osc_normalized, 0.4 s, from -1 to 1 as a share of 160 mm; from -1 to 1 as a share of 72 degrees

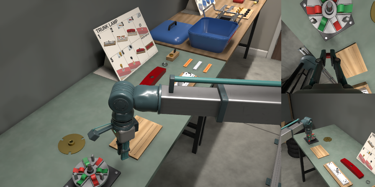R 792 138 88, 3 4 -100, 69 -73 -1, 13. Base. Camera 607 626 721, 20 -78 -60, -97 -25 0

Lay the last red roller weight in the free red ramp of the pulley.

[0.372, 0.221, 0.113, 0.163, -0.102, 0.304, 0.87, 0.000, 0.000, 0.000]
